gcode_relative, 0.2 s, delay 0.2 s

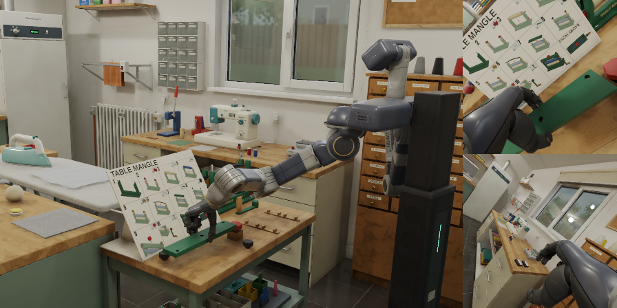R 461 -420 280, 55 -20 -81, 76 -28 59, 56, tips 15 11 125, 23 82 126, 7 82 125, -10 40 66, -22 39 60. L 274 635 71, 0 1 -100, -98 -20 0, 50, tips 15 -15 124, 23 -81 125, 6 -81 125, -10 -40 59, -21 -40 54. Base. Camera -821 1450 644, 74 -63 -22, -64 -77 3

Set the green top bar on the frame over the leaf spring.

T1 G91 G1 X0.1 Y0.3 Z0.1
T2 G91 G1 X1.9 Y-1.4 Z47.7 A0.0 B0.0 C0.0 S36.1
T2 M100 (ring) -0.4 -0.8 -0.9
